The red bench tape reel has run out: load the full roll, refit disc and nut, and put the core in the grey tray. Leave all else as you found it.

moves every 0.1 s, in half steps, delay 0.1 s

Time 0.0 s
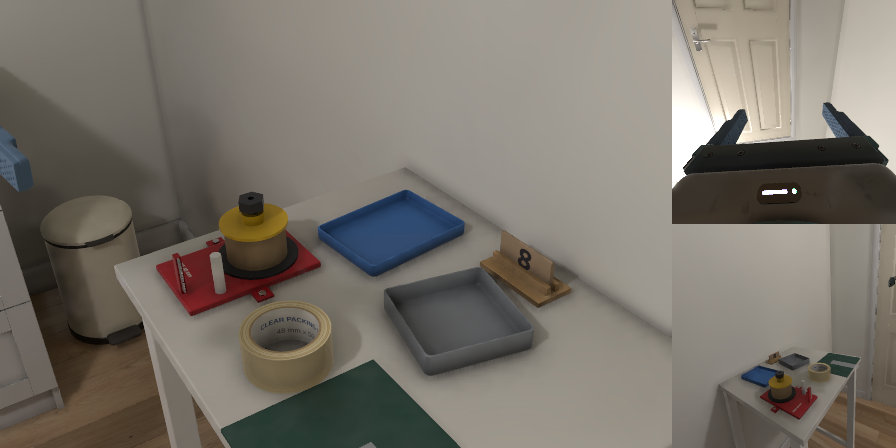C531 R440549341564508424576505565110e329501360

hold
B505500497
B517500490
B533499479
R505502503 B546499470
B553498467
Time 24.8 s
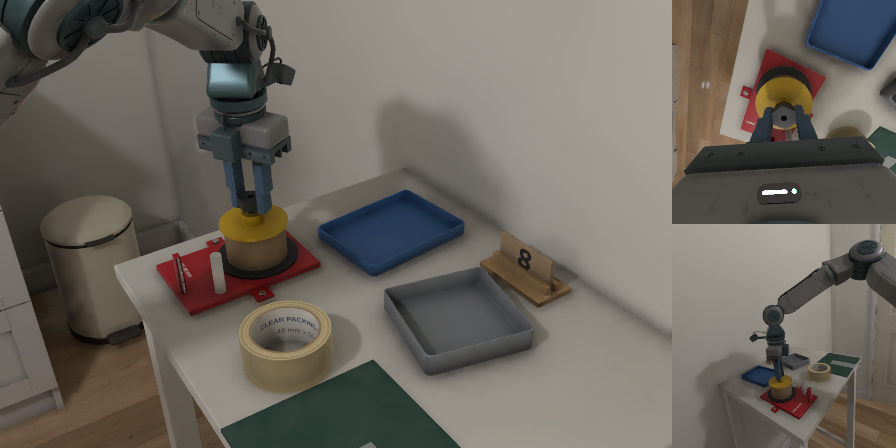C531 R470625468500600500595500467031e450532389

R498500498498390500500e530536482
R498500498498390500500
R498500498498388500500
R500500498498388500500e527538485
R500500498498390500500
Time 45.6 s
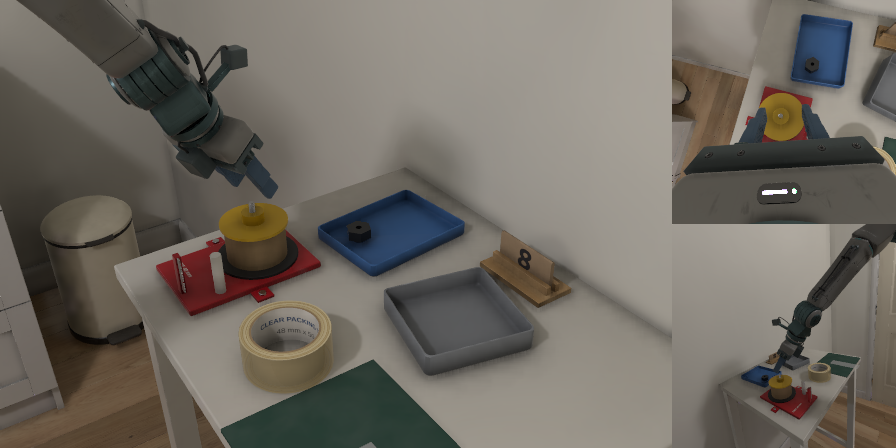C531 R471618468540583540573498432050e419508388

R495534503506510499500e506506530
R505538507e536520515
R509538508502502500500e546524505
R507526505
R504512503
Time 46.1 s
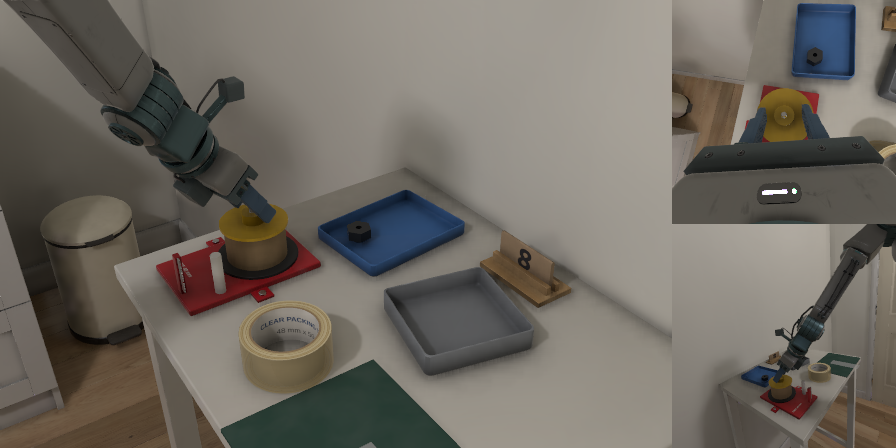C531 R471627469541582540570500428050e425512392

hold
hold
R500498500500500500470
hold
hold
hold
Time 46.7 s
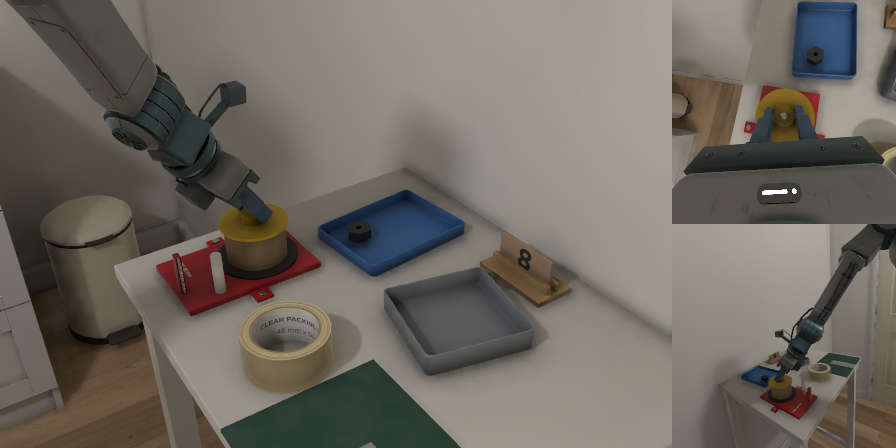C531 R471628469541582540570500428028e426513392

hold
hold
R500480498500500500490
R500456498
R502440500
R512438502498502500500
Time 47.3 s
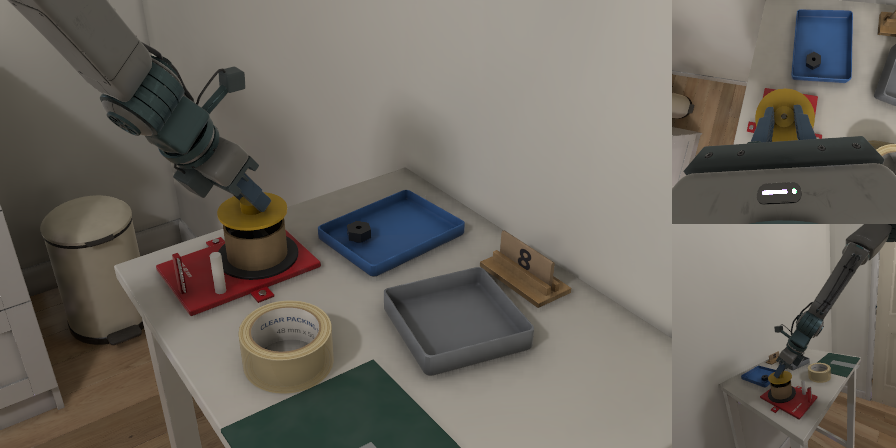C531 R471618469542581540570500428028e417508392

R544462513500504500500
R580492520500506500500
R599516526500508500500e582546506
R600524528500508500500e586554511
R603526527502508498500e580556516
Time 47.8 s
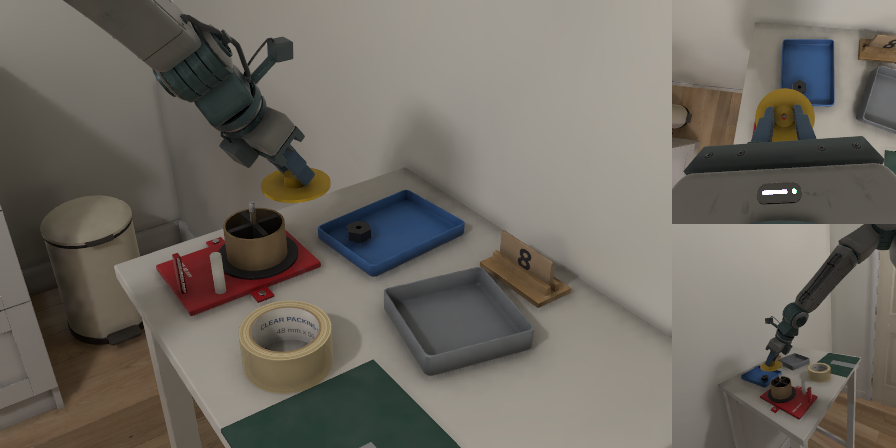C531 R494618475544582537565500424028e431516392

R605526527502508498500
R603528527500508500500
R599530526500510500500
R589544524500508498500
R574558519500506498500
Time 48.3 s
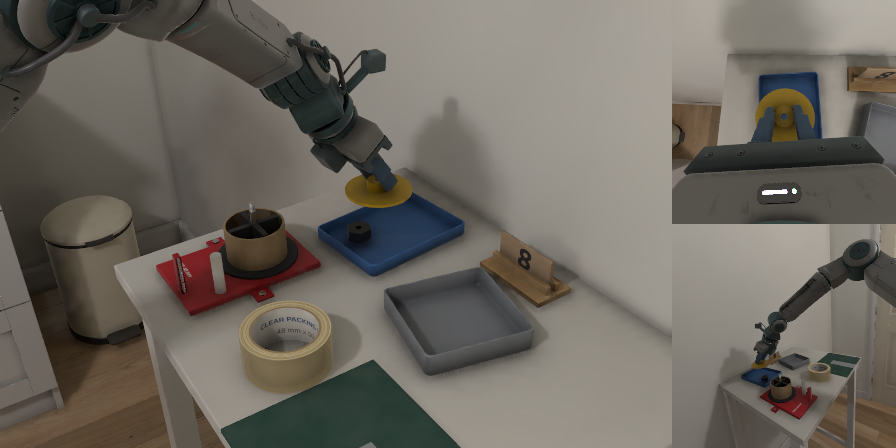C531 R518627481546582534559500419028e449534398

R544556513e534552523
R517546505500502498500e519532516
R502524502e506514511
Re501504504
hold
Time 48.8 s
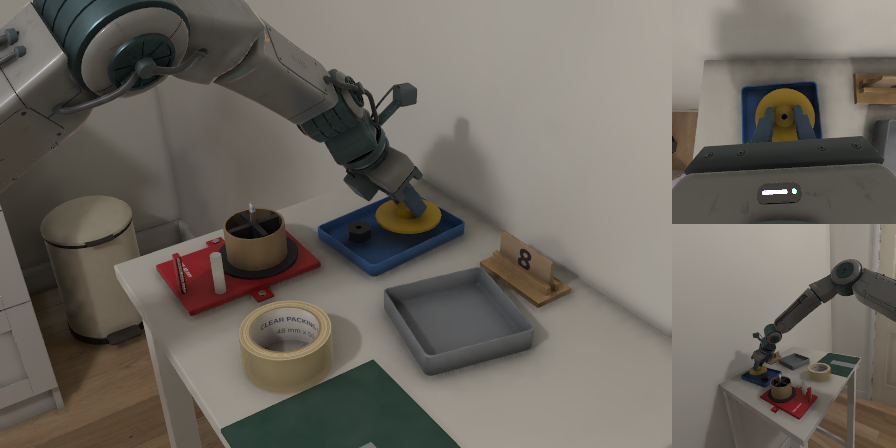C531 R524637483548581533558499418028e454542402

hold
R507510505
R512520513
R510528510
R504528503
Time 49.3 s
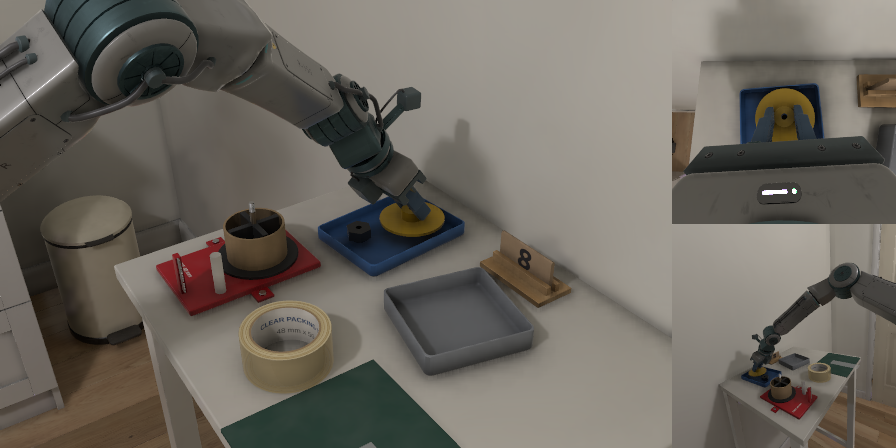C531 R526640484547582533558499418028e456545403

R500516500
hold
hold
R498500500500500500522
hold
R500500500
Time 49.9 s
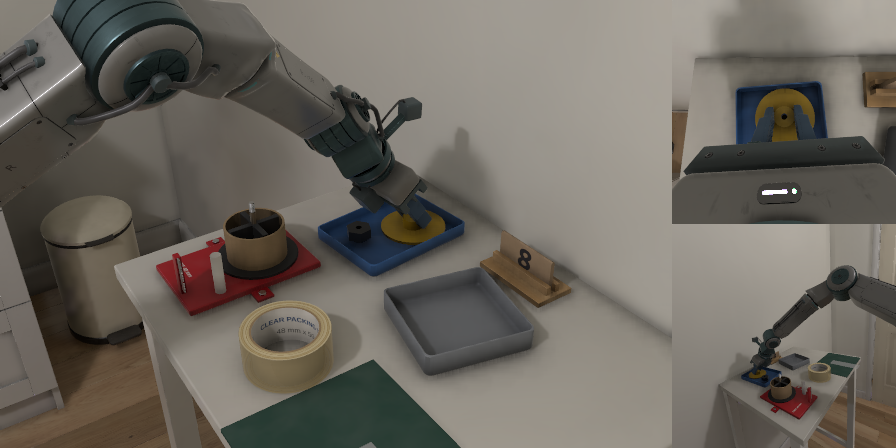C531 R526642484548581533558499418042e456546404

hold
hold
R500500500
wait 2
R498480500
R494458499
R473442491500498500500
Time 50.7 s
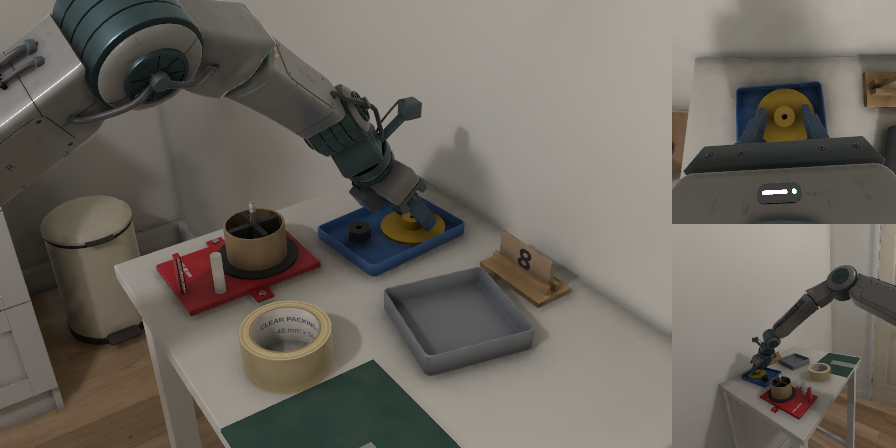C531 R525638484548581533558500418050e455544403

R450438484500496500500
R427446477500494502500
R416460473500494502500
R412468472500494500500e441434478
R408468471498494500500
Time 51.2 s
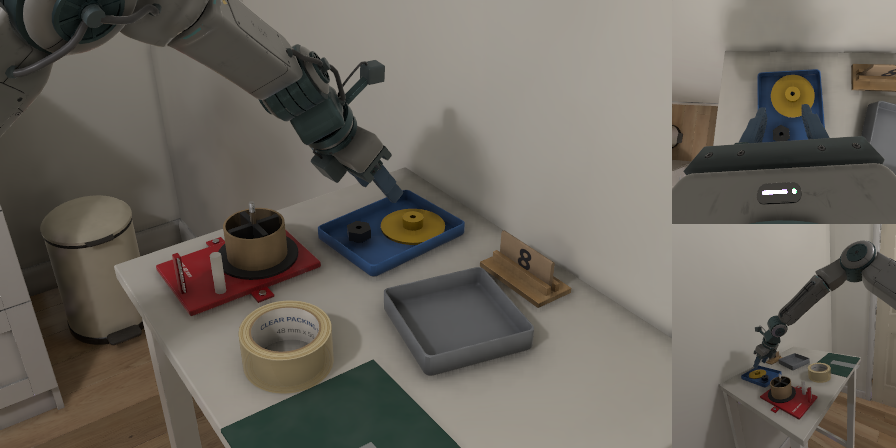C531 R509626479546581536561500421050e442526397

R408468471498494502500
R410468472500494502500
R410468472500494502500
R410468472500492502500
R411474474498492502500e431460476
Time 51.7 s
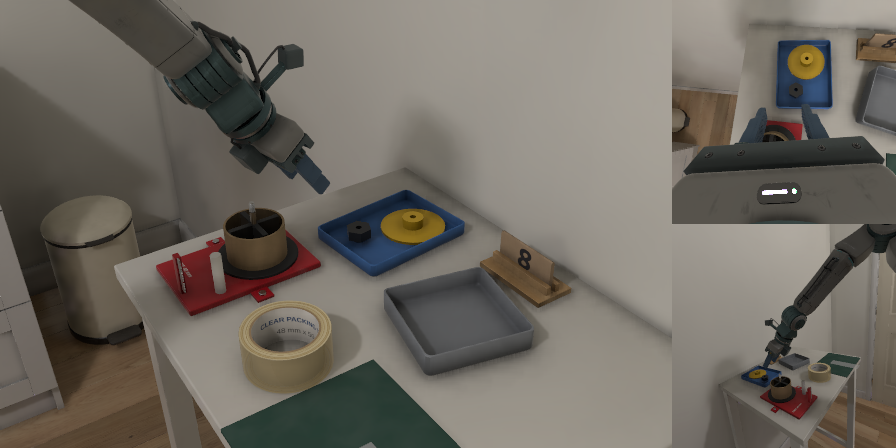C531 R481616471543582538566500425050e421510391

R421486476498494502500e438470484
R447508487500494502500e464486499
R476526497e493500513
R496522501
hold
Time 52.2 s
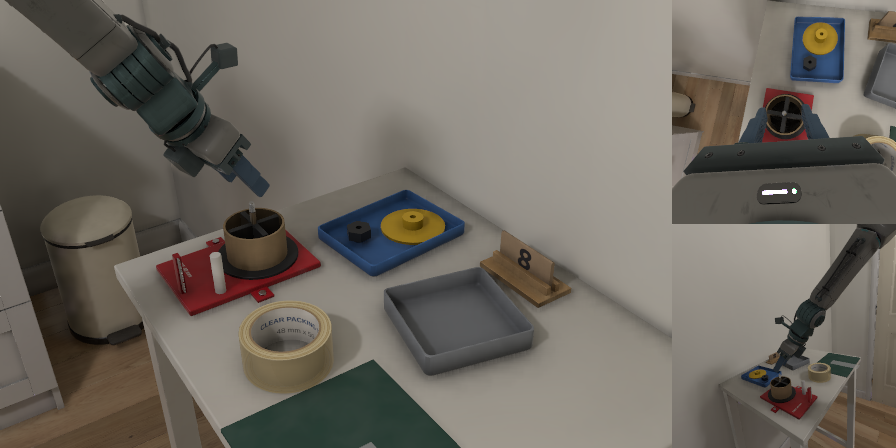C531 R469617468541582539569500428050e413507391

hold
hold
hold
hold
R502516502500500500540
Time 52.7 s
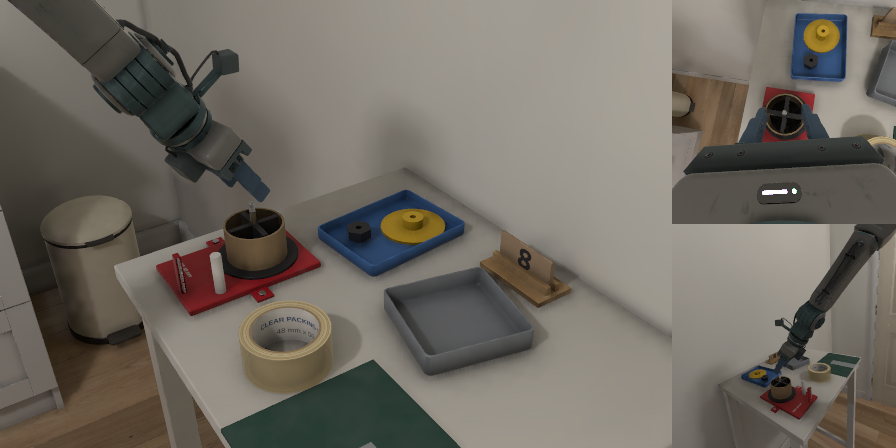C531 R469617468541582539569500428050e413507391

R505534505500500500540
R505548507500500500537
R505552505
R505552503
R507550504
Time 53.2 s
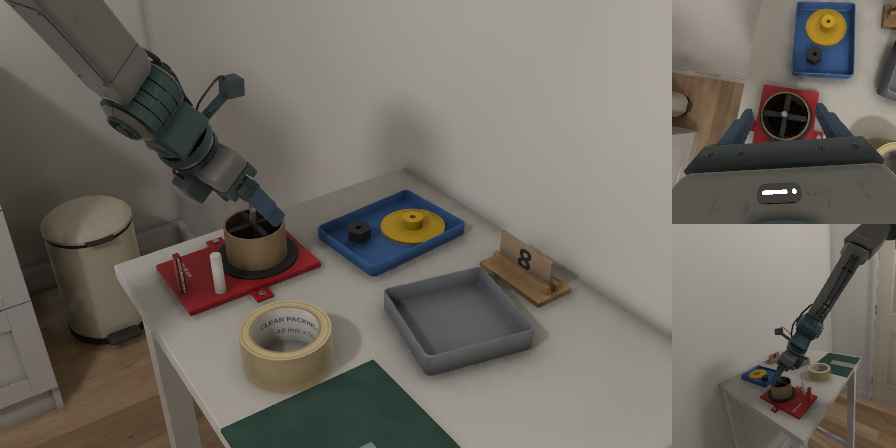C531 R470628469541583539569500428090e424512396

R505540505
R503528505
hold
R500504500
hold
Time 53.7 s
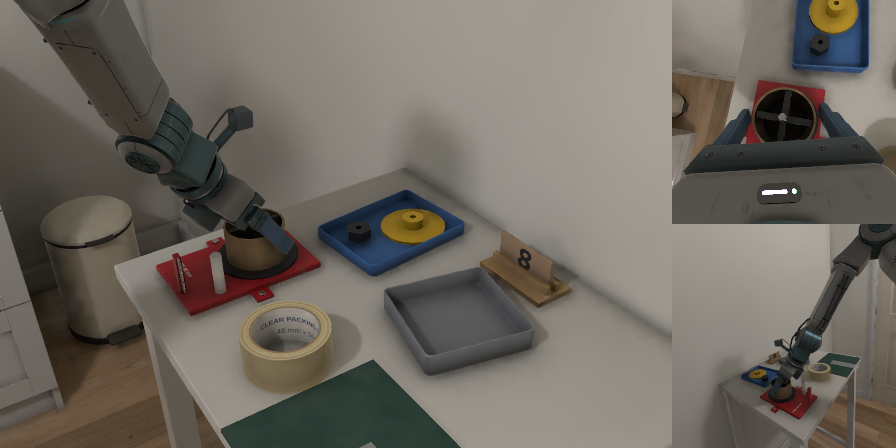C531 R472636470541583539569500428098e432518396

hold
hold
hold
R500500500500498498480
hold
R500500500500500500500
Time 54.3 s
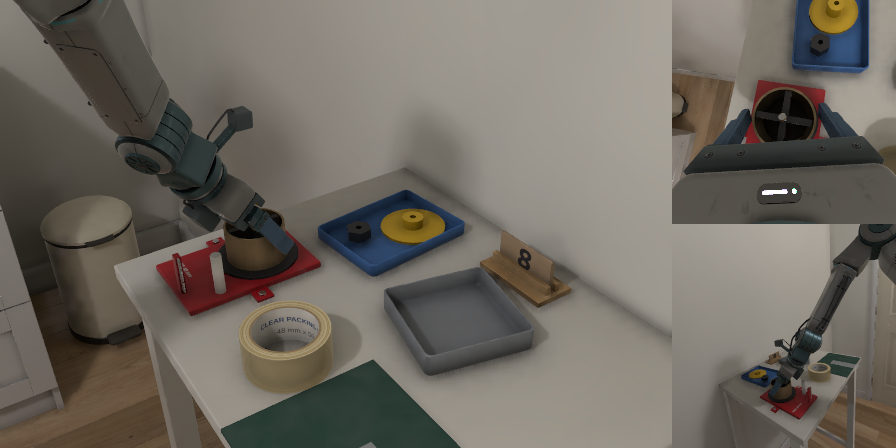C531 R471636470541582539570499428081e432518396

hold
hold
hold
R500476498
R500454498
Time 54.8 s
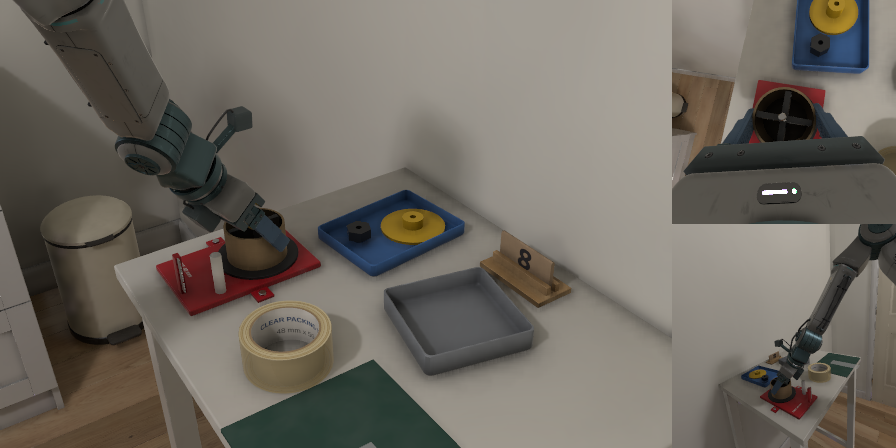C531 R472633469541582539570500428080e430516396

R498442500
R500440500
R504438499e440468492
R516432489500504500500e468478467
R533434478500508502500e487486451
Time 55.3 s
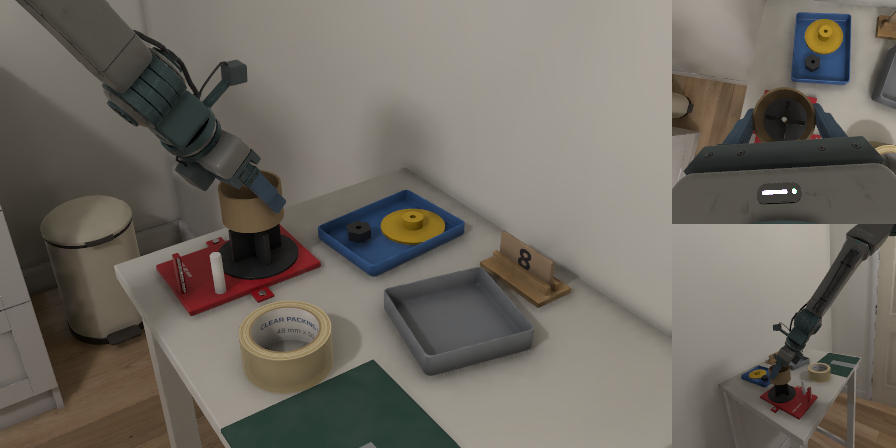C531 R474616468542582539568500427080e415507393

R556458462500512502500e506498458
R577486452500516500500e524508470
R591506445500518500500
R593514441500520500500
R591516441500520500500
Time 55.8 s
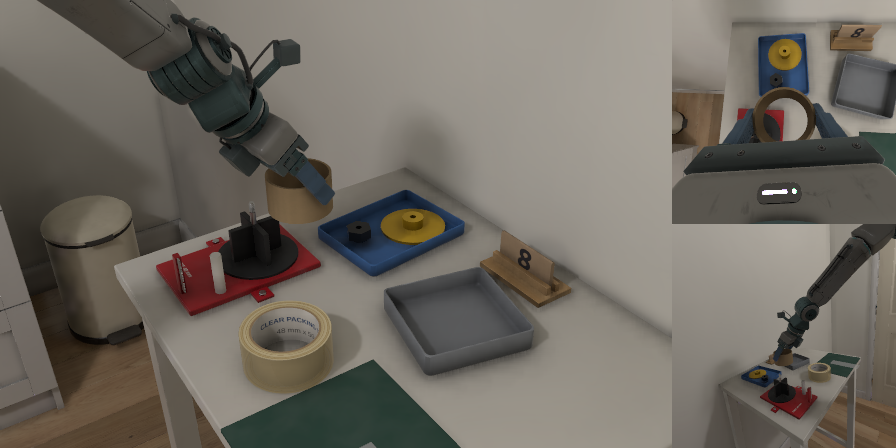C531 R496614454547582532556500417080e421509385

R591516441500520500500
R594516439500520500500
R593516441500518498500
R591516441500520498500e547532481
R589516442500520500500e549536479
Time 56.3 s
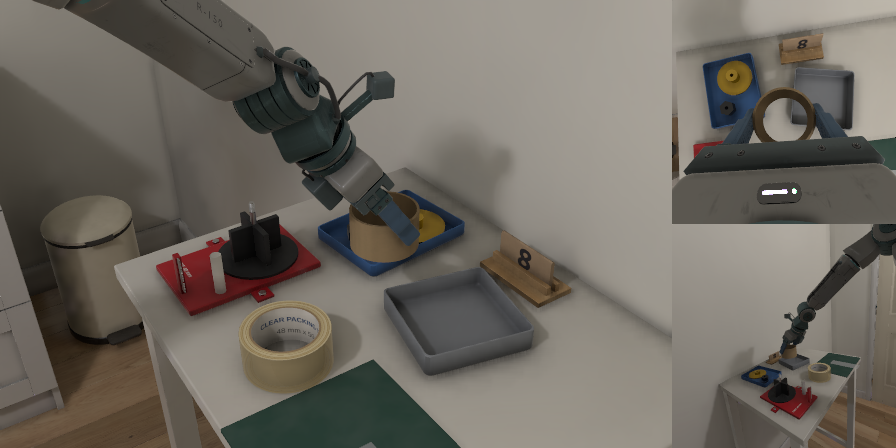C531 R521619437552582522539500408080e434517380

R582532447500518500500e549538491
R568548456500514498500
R542552474500508498500
R518544489500504500500
R505526497
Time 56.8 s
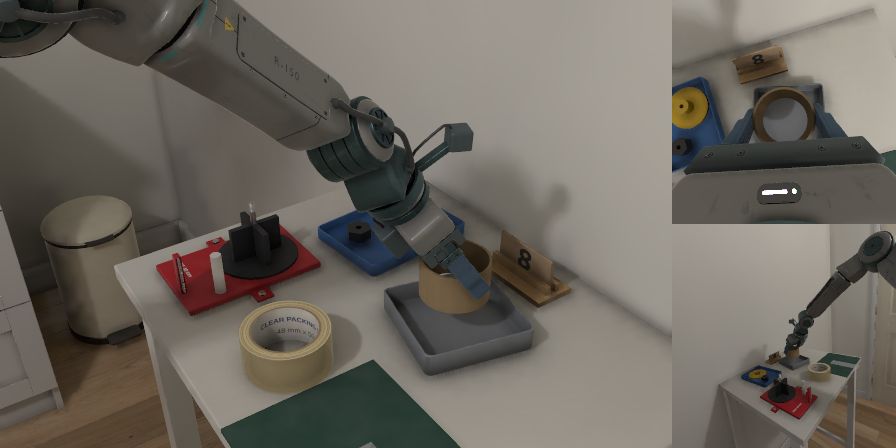C531 R534630429554582518531500405080e445526381

hold
hold
hold
R497510495
R494520491
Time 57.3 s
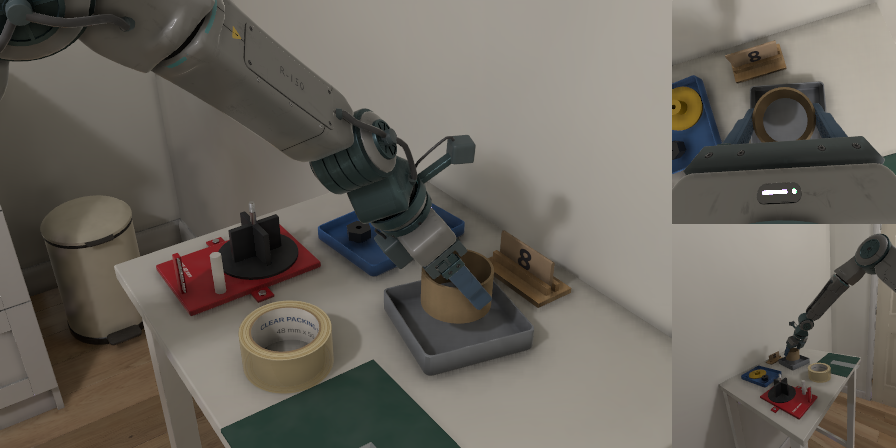C531 R533632429554582518531500405080e445526382

R495524495
R498526498
R500528500
R500524500
R500514500
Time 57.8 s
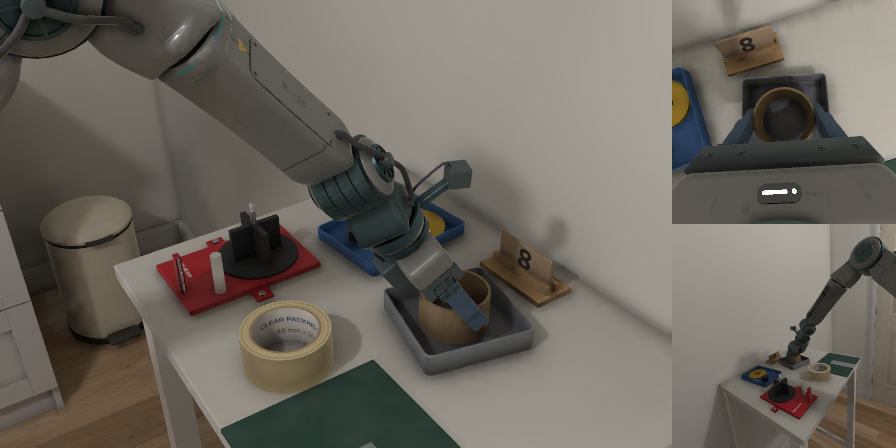C531 R533638428554582518531500405080e446528388

hold
hold
R500502500500500500511
hold
hold
